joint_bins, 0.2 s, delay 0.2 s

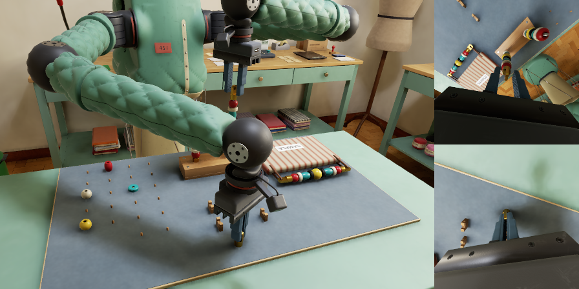R joints 91 24 -97 63 -87 84 -166, 1005 -151 39, 0 0 -100, 41 -91 0, 4. L joints 99 25 -83 101 -81 99 -167, 731 -30 243, 0 0 -100, -90 -44 0, 27. Torso joints 567. Camera 1409 -410 500, -79 39 -48, 43 90 4

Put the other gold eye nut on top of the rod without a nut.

128 128 128 128 128 128 128 0 133 128 122 128 132 124 209 63 127
